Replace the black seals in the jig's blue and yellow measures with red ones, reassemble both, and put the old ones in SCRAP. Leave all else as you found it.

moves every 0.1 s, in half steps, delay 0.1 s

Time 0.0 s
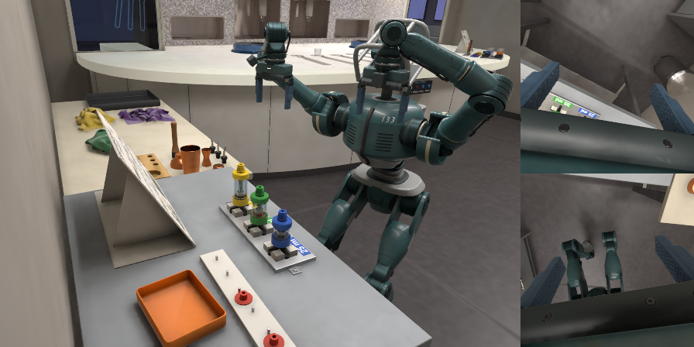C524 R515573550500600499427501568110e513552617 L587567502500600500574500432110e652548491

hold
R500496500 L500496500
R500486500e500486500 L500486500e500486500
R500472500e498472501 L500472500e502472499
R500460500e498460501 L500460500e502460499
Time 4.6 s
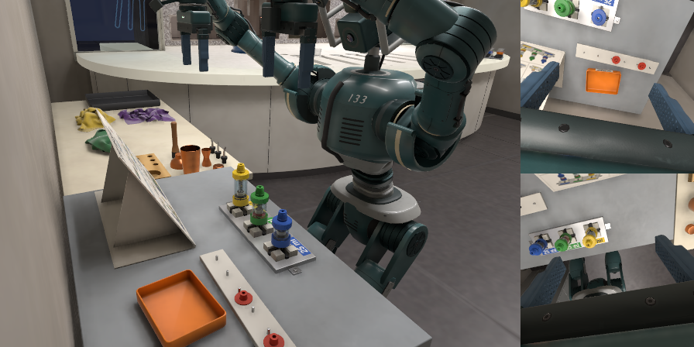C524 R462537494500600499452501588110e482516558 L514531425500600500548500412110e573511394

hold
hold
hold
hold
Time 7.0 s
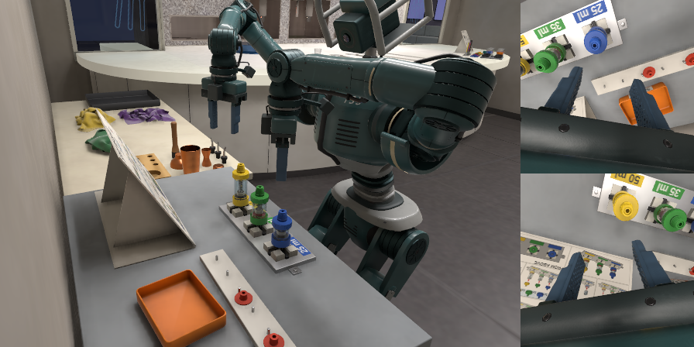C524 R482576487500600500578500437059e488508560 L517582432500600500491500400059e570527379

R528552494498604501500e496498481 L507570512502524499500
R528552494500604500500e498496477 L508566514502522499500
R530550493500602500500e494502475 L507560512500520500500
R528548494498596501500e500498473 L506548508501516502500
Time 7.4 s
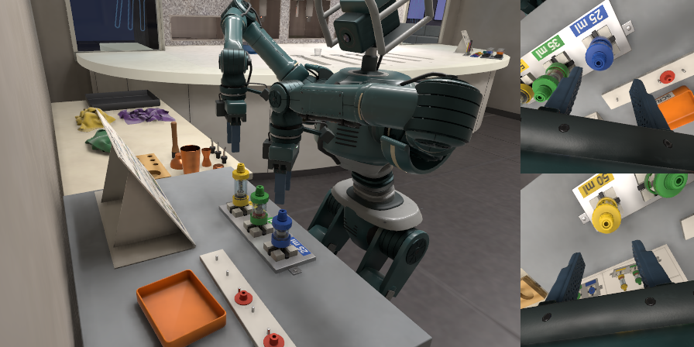C524 R488587486500600500513500401059e487508556 L518596435501600500474500403059e566533378

R524542495498584501500e501494474 L505534506501510502500
R515524496500552500500e500498483 L502518503500506500500
R504508499500520500500
hold
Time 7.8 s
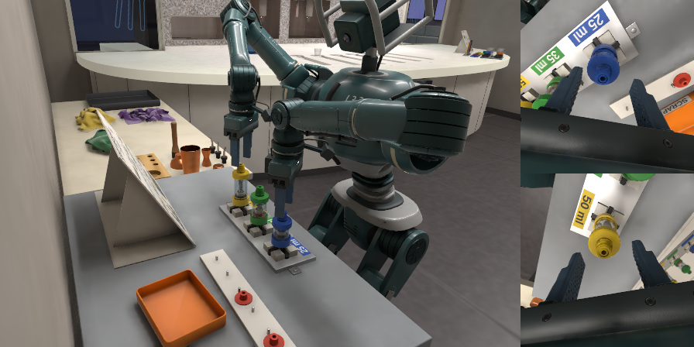C524 R493596485500600500457500410059e487507551 L519604436500600500466500406059e564537378

hold
R499522506 L500522503
R498544511e477522500 L498542507
R498552511e469534498 L498550507500500500500
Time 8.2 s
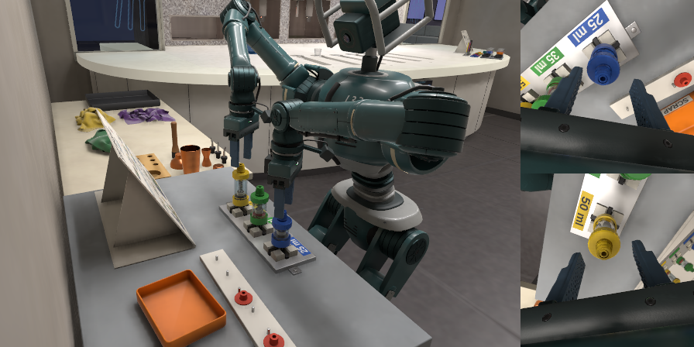C524 R493598485500600500455500411059e486508551 L519606437500600500466500406059e563537378

R498544504 L498540507
R501526502 L501524504
hold
R500500500 L500500500
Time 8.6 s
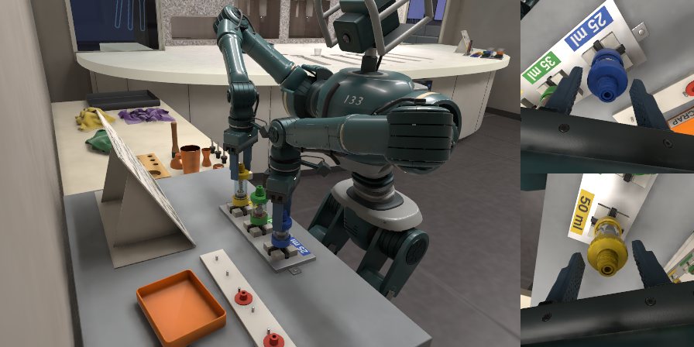C524 R493607487500600500455500410059e481513550 L519614438500600500466500406059e560541378

R500500500500500500460 L500500500500500500460
R500500500500500500460 L499500498500500500460
R500500500500500500460 L499500498500500500460
R500500500500500500460 L500500500500500500463
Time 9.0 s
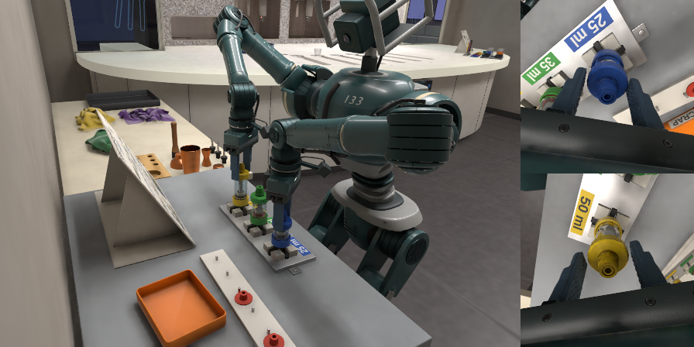C524 R493607487500600500455500410049e482513549 L519614438500600500466500406046e560541378

hold
hold
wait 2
R500500500500450500500 L500500500500450500500
R500500500502400499500 L500498500500400500500e499488506
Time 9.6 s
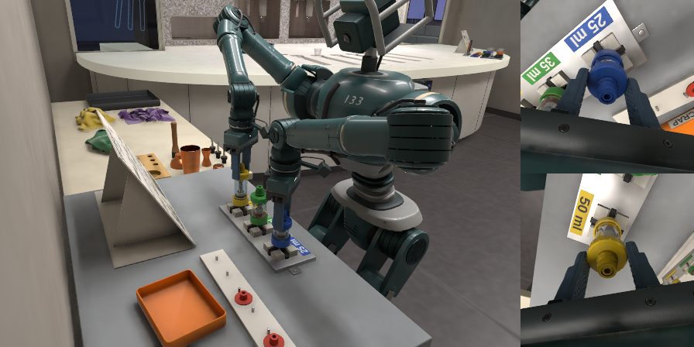C524 R493607487500600500456500410045e481513549 L519614438500600500466500406045e560541378

R500498500502378499500 L500498500500378500500
R500498500500378497500 L500498500500378500500
R500498500502378499500e481530512 L500498500500378500500e499484506
R500498500500380500500 L500498500500380500500
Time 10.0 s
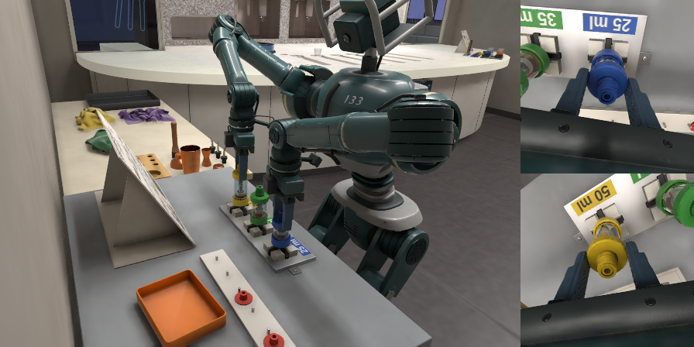C524 R493607487500600500534500406045e477520552 L519614438500600500544500410045e560540379

R500498500500378500500e488524507 L500498500500378500500
R500498500500378500500 L500498500500378500500e499482508
R500498500500378500500 L500498500500378500500
R502498499502380499500 L500498500499378498500
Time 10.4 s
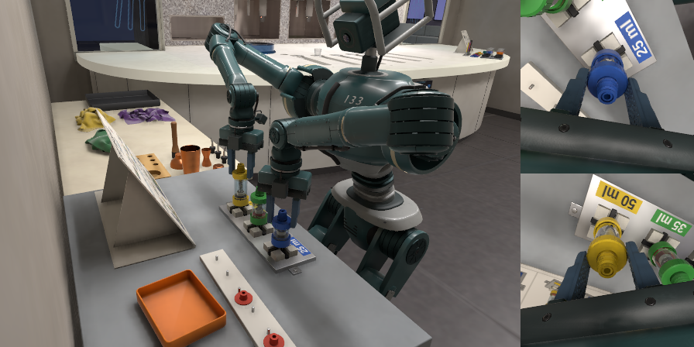C524 R493607487500600500594500467045e474525554 L519614438500600500598501478045e560536380

R502498499502380499500e491522504 L500498500500378500500e499482508
R502498499500378500500 L500498500500378500500
R502498499499378498500e494518505 L498498501500378500500e498480511
R502498499500378497500 L498498501500378500500
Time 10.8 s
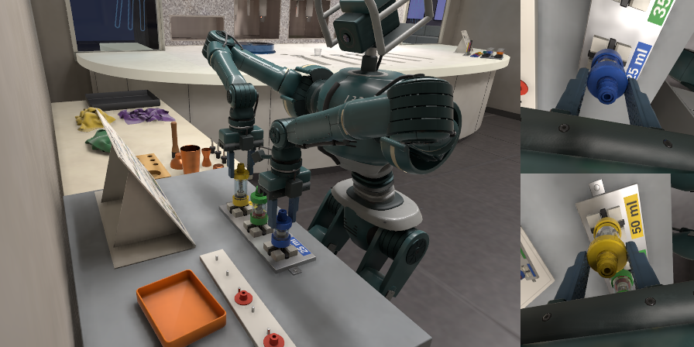C524 R492607487500600500585500553045e471531555 L519614438500600500578501562045e560533381

R502498499502378499500 L500498500500378500500e500480510
R502498499502378499500 L499498498500378500500
R503498500502378499500e494516502 L499498498500380500500e501474514
R503498500502378499500 L499498498500380500500
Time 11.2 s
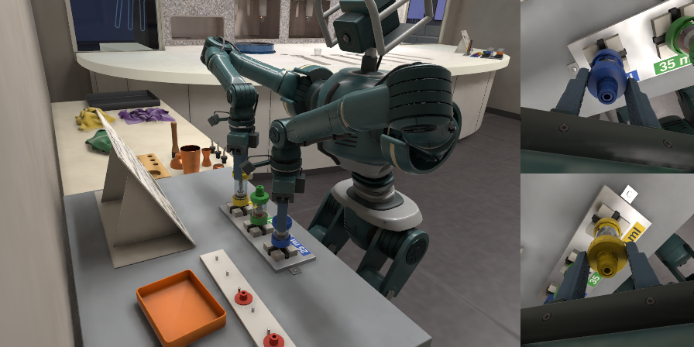C524 R492607487500600500512500599045e470535556 L519614438500600500500500600045e560529384

R503498500502378499500e496514501 L497498500500378500500
R503498500502378499500 L499498498500378500500
R503498500502378499500e496512498 L499498498498378501500e500470520
R503498500502388499500 L499498498498386501500
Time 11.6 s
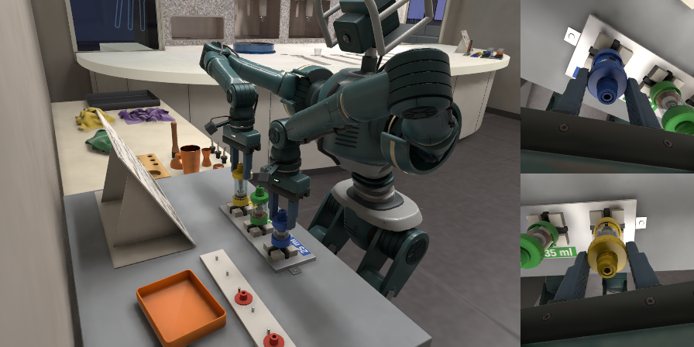C524 R492607487500600499430500571045e469539557 L519614438500600500422500563045e560524387

R503498500502428499500 L499498498498428501500
L499498498500474500500
hold
hold
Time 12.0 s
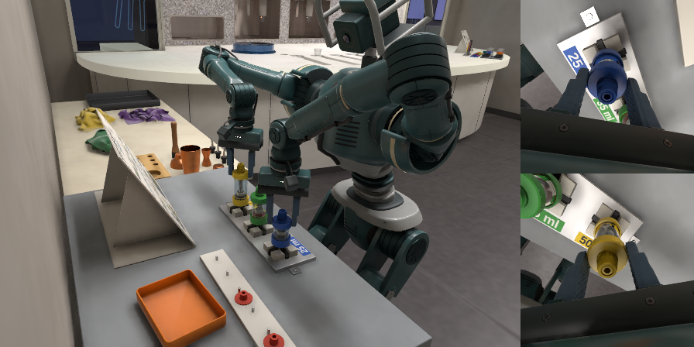C524 R492607487500600499403500525045e468541557 L519614438500600500401500514045e560520389

L500500500
hold
hold
hold
L500500500500500500500
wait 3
R503498500501500502514 L500500500500500500514
R503498500501500502509 L500500500500500500509
hold
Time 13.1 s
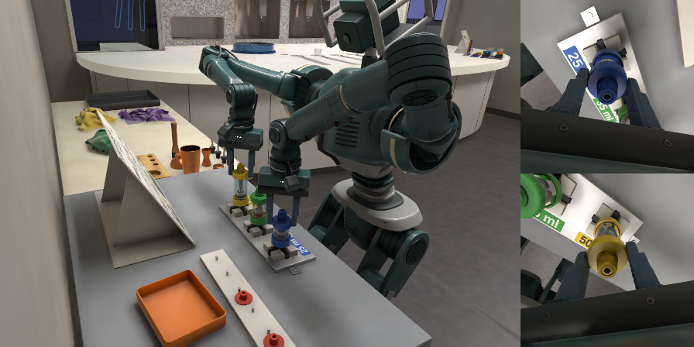C524 R492607487500600499403500525046e468541557 L519614438500600500401500513048e559520389

hold
hold
hold
R500500500500512500500 L500500500500512500500
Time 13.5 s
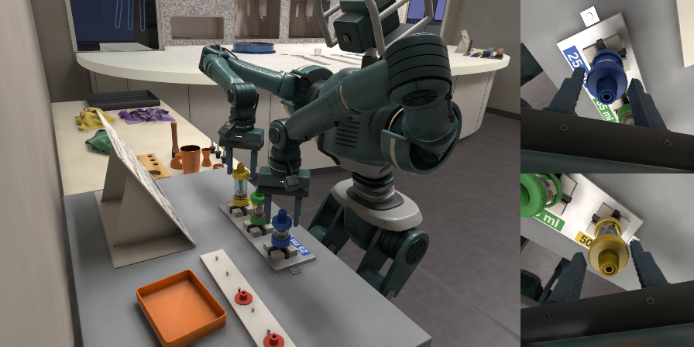C524 R493606487500600500403500525054e468540556 L519614438500600500401500513054e559520389

R500500500500554500500 L500498500498554501500
R500500500500598500500 L500498500500598500500
R500500500500618500500e504484499 L500500500500618500500
R500500500500620500500 L499500498501620502500
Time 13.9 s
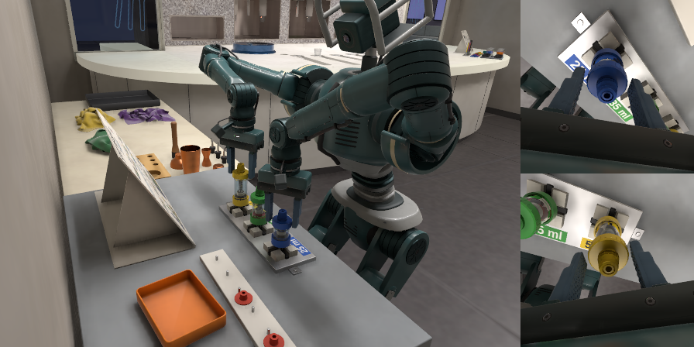C524 R493606487500600500419500559054e468540556 L519614438500600500413500549054e559523387

R500500500498620501500e506480501 L500500500501620502500e502520486
R500500500498622501500 L500500500500622500500
R500500500500622500500e507480500 L500500500500622500500
R500500500500622500500 L500500500500622500500
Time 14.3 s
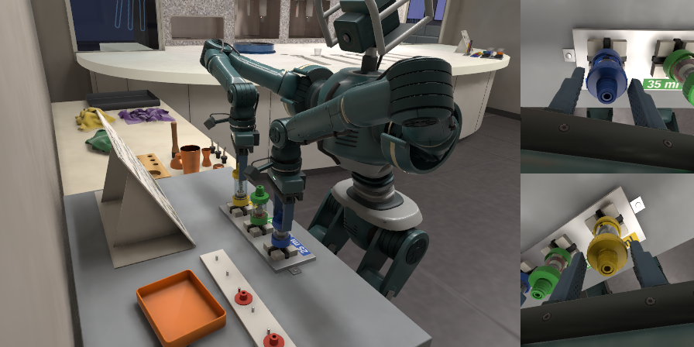C524 R493606487500600500495500600054e469536556 L519614438500600500483500599054e560528384

R500500500500620500500 L500500500500620500500e500516490
R500500500500620500500 L500500500500622500500
R498500501500622500500e509476498 L500500500500622500500
R500500500498622501500 L500500500500620500500
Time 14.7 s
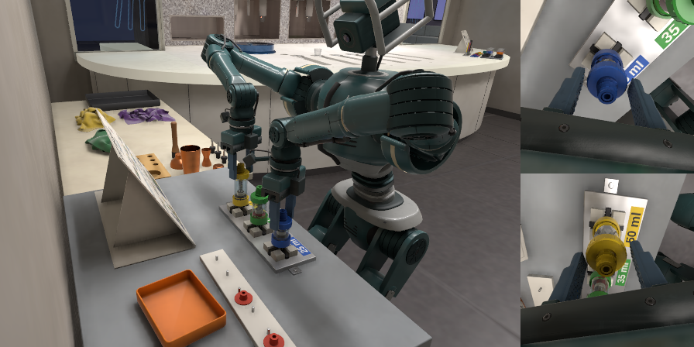C524 R493606487500600500575500567054e471532555 L519614438500600500567500574054e560532382

R500498500498622501500 L500500500500622500500e503514490
R501500502500622500500 L500500500500622500500
R500500500500622500500e512472493 L500500500500622500500
R500500500500622500500 L500500500500622500500
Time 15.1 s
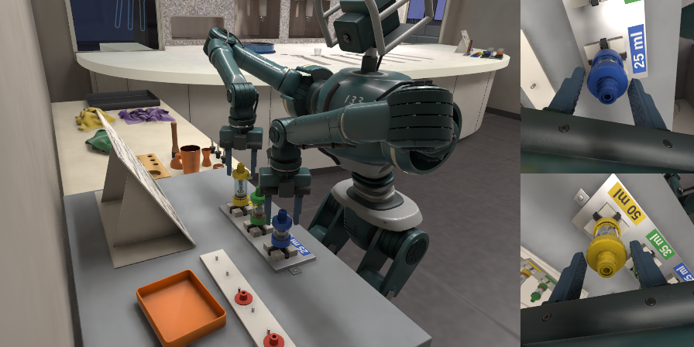C524 R493606487500600500599500483054e473528555 L519614438500600500600500495054e560536380

R500500500501622502500 L500500500500622500500e501512494
R500500500501620502500 L500500500500620500500
R499500498498622501500e518468491 L500500500500622500500e502510496
R500500500498622501500 L500500500500622500500
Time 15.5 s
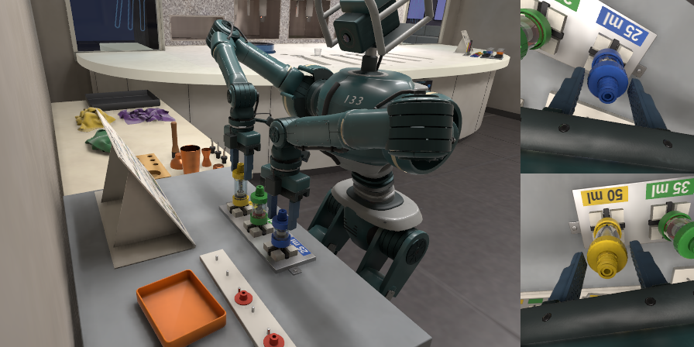C524 R493606487500600500549500413054e476522553 L519614438500600500559500419054e560539379

R501500502500620500500 L500500500500622500500
R500498500500610500460 L500502500500610500460e500510497
R497500500500568500460 L500500500500566500460
R500500500500524500460 L500498500500524500460
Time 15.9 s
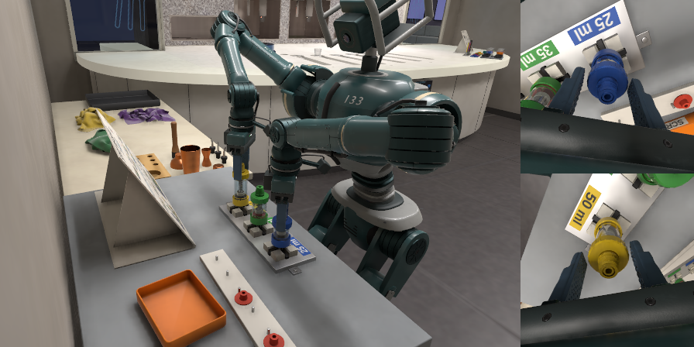C524 R493606487500600500465500406052e480516551 L519614438500600500476500403051e560542378

R501500502500502500463 L500498500500504500490
R501500502500488500500 L500498500500488500490
R501500502502444499500e492510503 L500498500500444500490
R501500502502402499500 L500498500500402500500
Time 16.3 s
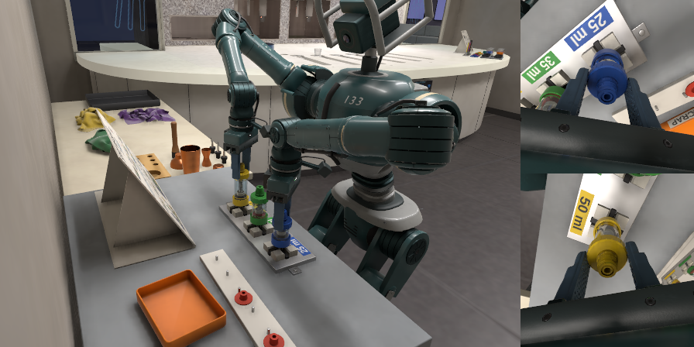C524 R493606487500600499458500409045e480515551 L519614438500600500469500405045e560542378

R501500502500382500500 L500498500500382500500e499486506
R501500502502380499500 L500498500500380500500
R500500500502378499500 L500498500500380500500e499484506
R500500500502378499500 L500498500500378500500
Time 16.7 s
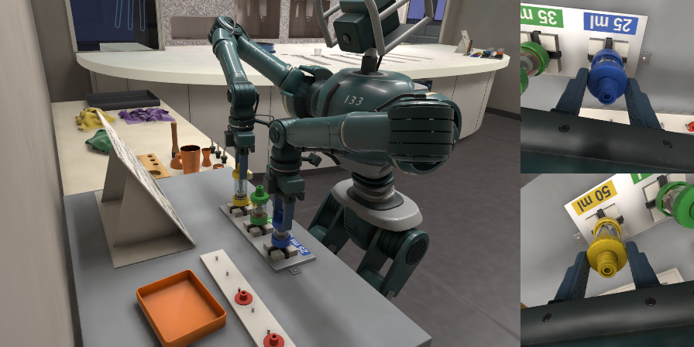C524 R493606487500600500535500406045e476521553 L519614438500600500545500411045e560539379

R500500500500380500500e486524505 L500498500500378500500e502484506
R500500500500378500500 L500498500500378500500
R502500499500378500500 L500498500500380500500e500482507
R502500499500378500500 L500498500500378500500
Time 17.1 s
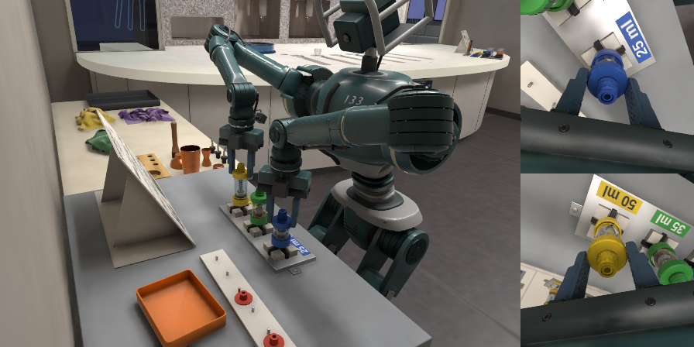C524 R493606487500600500595500469045e473527555 L519614438500600500598500480045e560536380

R502500499500378500500e492518503 L500498500500378500500
R502500499502380499500 L498498501500378500500e500482507
R502500499502380499500 L498498501500378500500
R503500500500378500500 L498498501500378500500e500476510
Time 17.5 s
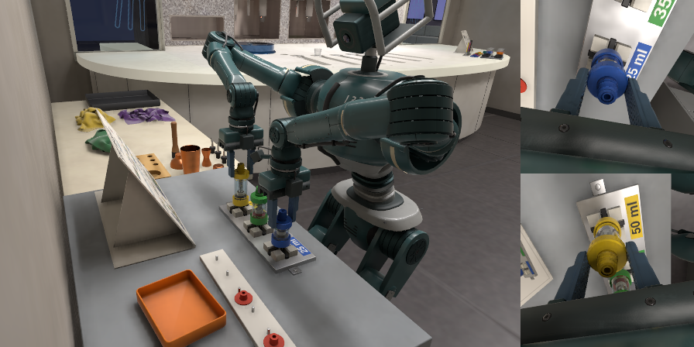C524 R492606487500600500584500555045e471531555 L519614438500600500577500564045e560533381

R503500500500378497500 L500498500501380502500
R503500500500378497500e494516502 L500498500500378500500
R503500500502378499500 L500498500500378500500
R503500500502378499500 L500498500500378500500e501476514
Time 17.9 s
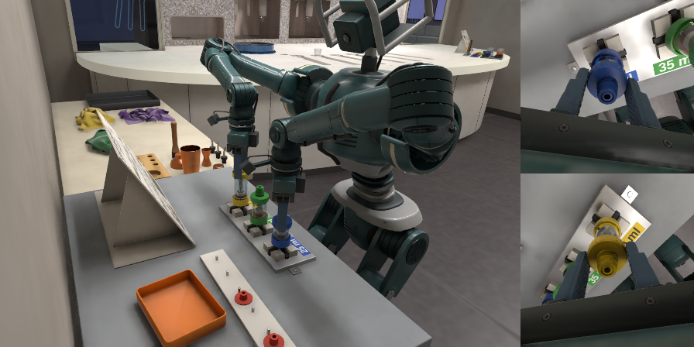C524 R492606487500600500510500599045e470535556 L519614438500600500498500600045e560529384

R503500500502378499500 L500498500500380500500
R503500500502378499500e496512498 L500498500500378500500
R503500500502378499500 L499498498500378500500
R503500500502390499500 L499498498500390500500e500472520
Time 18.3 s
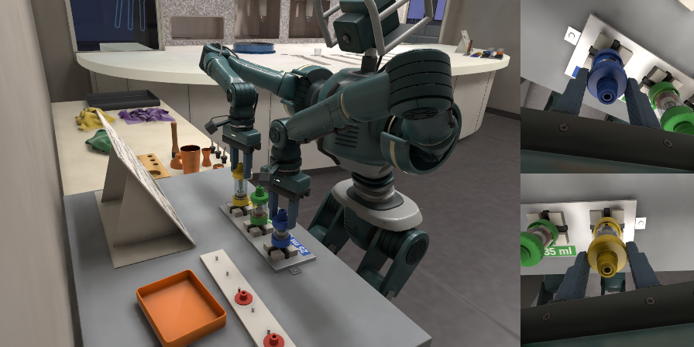C524 R492606487500600499429500570045e468539557 L519614438500600500421500561045e560524386

R503500500502432499500 L499498498500432500500
hold
hold
L500500500500500500500
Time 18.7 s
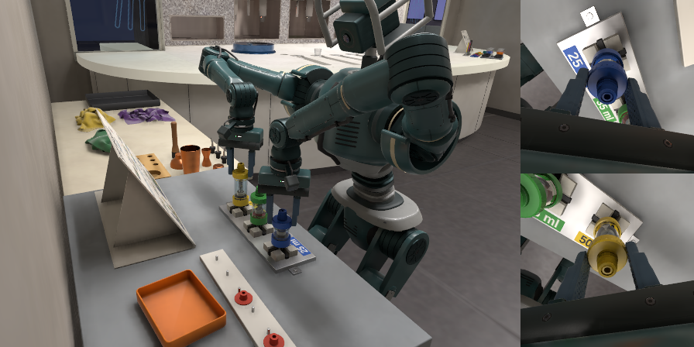C524 R492606487500600500403500524045e468541556 L519614438500600500401500513045e560520389

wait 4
R503500500500500500514 L500500500500500500515
R503500500500500500509 L500500500500500500509
hold
hold
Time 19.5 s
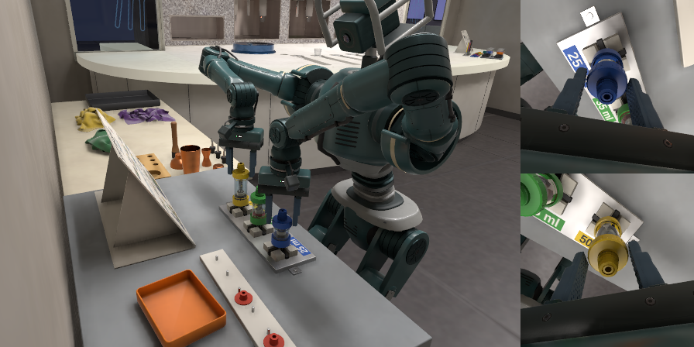C524 R493606487500600500403500524054e468541557 L519614438500600500401500513053e560520389

R500500500500524500500 L500500500500524500500
R500500500500570500500 L500498500500570500500
R500500500500606500500e504486499 L500498500500606500500
R500500500500620500500 L499500498500620500500
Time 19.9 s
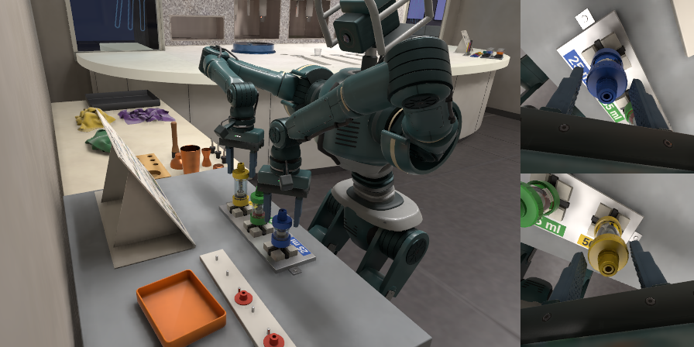C524 R493606487500600500411500546054e468541556 L519614438500600500406500535054e560522388

R498500501500622500500 L500500500500622500500e501522484
R500500500500622500500 L500500500501622502500
R500500500500622500500e508476497 L500500500501622502500
R500500500500620500500 L502502499500620500500
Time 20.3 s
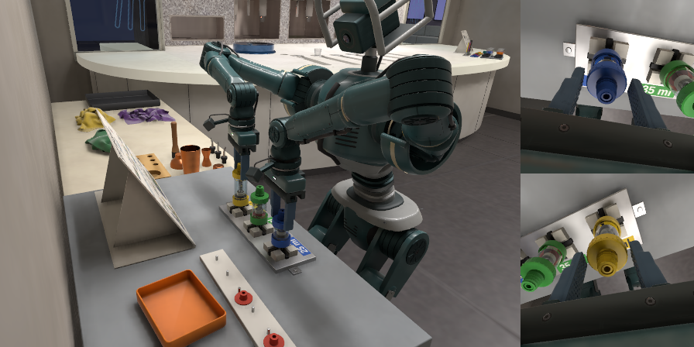C524 R493606487500600500479500598054e469538556 L519614438500600500469500595054e560527384

R500498500500620500500 L500500500498620501500e498516491
R500500500500622500500 L500500500500622500500
R500500500498622501500 L500500500500622500500
R500500500500622500500e510478497 L500500500500620500500e500516493
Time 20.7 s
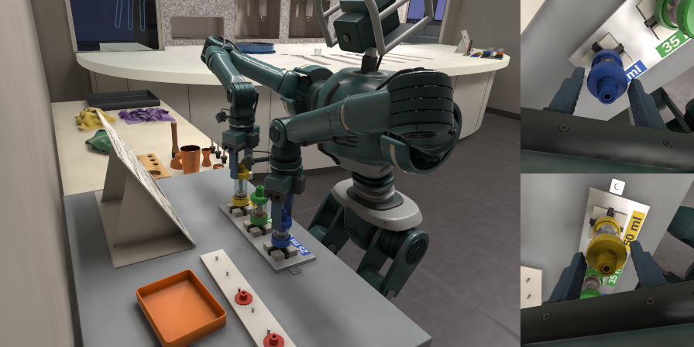C524 R493606487500600500563500577054e470533556 L519614438500600500554500584054e560531382

R500500500500622500500 L500500500500622500500
R500500500500622500500 L500500500500622500500e501514494
R500500500500622500500 L500500500500622500500
R498500501501620502500e512472493 L500500500500622500500
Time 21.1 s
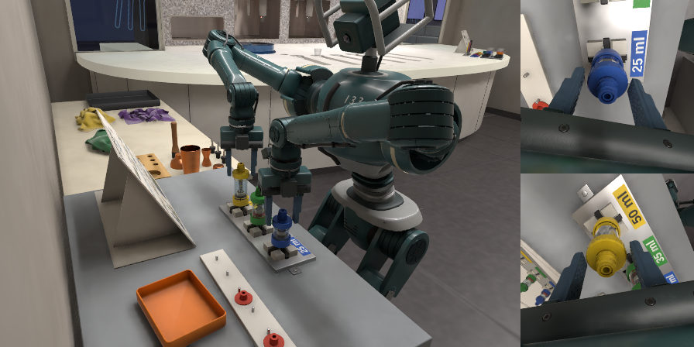C524 R493606487500600500600500499054e472529555 L519614438500600500599500510054e560535380

R500500500501620502500 L500500500500622500500
R500498500500622500500 L500500500500622500500e499512496
R500500500498622501500 L500500500500620500500
R500500500498622501500e518470491 L500500500500620500500
